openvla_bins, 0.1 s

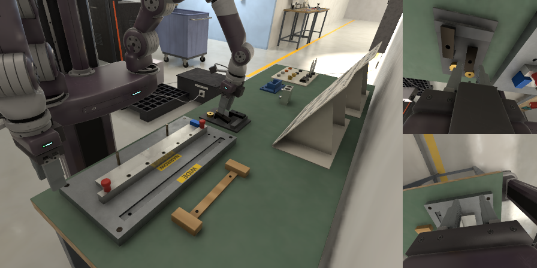R -317 92 507, -5 84 54, -81 -35 48, 42. L 90 -101 943, -22 75 63, -60 40 -69, 34. Base. Camera 453, 5 -84 -54

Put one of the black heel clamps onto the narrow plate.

128 128 128 128 128 128 114 127 128 129 129 126 130 91 128 128 128
